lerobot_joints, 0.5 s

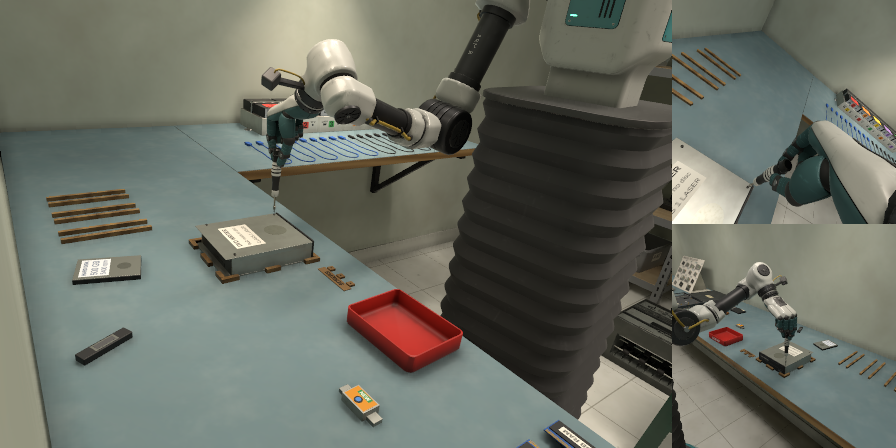R joints 15 6 94 -37 -107 84, 413 -388 961, 2 -8 -100, -13 -99 8, 3, tips 18 34 124, 15 62 125, 7 44 66, -9 41 58, -20 39 54. Torso joints 456. Base. Camera 978 338 1226, -66 -64 -40, -72 68 9
{"j1.pos": 14.9, "j2.pos": 6.4, "j3.pos": 93.9, "j4.pos": -37.4, "j5.pos": -107.4, "j6.pos": 84.1, "grip.pos": 4, "thumb_x.pos": 17.7, "thumb_y.pos": 34.3, "thumb_z.pos": 124.2, "index_x.pos": 15.4, "index_y.pos": 61.5, "index_z.pos": 125.4, "middle_x.pos": 6.9, "middle_y.pos": 44.0, "middle_z.pos": 65.8, "ring_x.pos": -9.4, "ring_y.pos": 40.6, "ring_z.pos": 58.3, "little_x.pos": -20.3, "little_y.pos": 38.5, "little_z.pos": 53.9, "t1.pos": 456.4, "forward.pos": 0.0, "left.pos": 0.0, "turn_left.pos": 0.0}

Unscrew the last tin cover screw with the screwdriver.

{"j1.pos": 14.7, "j2.pos": 6.3, "j3.pos": 93.6, "j4.pos": -37.4, "j5.pos": -107.1, "j6.pos": 84.4, "grip.pos": 0, "thumb_x.pos": 18.0, "thumb_y.pos": 44.7, "thumb_z.pos": 121.0, "index_x.pos": 17.0, "index_y.pos": 49.7, "index_z.pos": 121.7, "middle_x.pos": 6.8, "middle_y.pos": 44.0, "middle_z.pos": 65.6, "ring_x.pos": -9.6, "ring_y.pos": 40.8, "ring_z.pos": 57.9, "little_x.pos": -19.8, "little_y.pos": 38.8, "little_z.pos": 53.6, "t1.pos": 456.4, "forward.pos": 0.0, "left.pos": -0.2, "turn_left.pos": 0.0}
